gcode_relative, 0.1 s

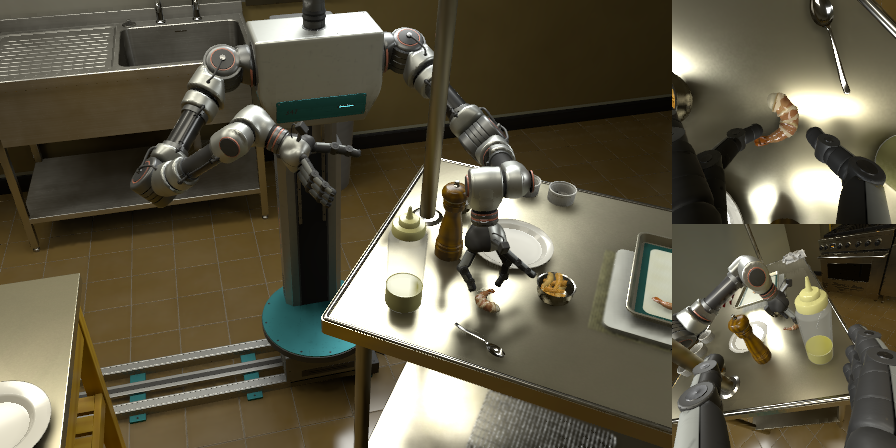R 569 -54 275, 52 78 -36, 76 -61 -23, 126, tips 0 -75 145, 23 74 147, 0 74 147, -23 74 147. L 769 239 61, 30 2 -95, -2 -100 -3, 46, tips 0 33 145, 23 -103 129, 0 -30 147, -23 -103 129. Base. Camera 1776 -356 1058, -78 19 -60, 24 97 0

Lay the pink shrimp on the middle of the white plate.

T2 G91 G1 X-0.1 Y-0.5 Z-0.1 A0.0 B0.2 C-0.1 S46.0
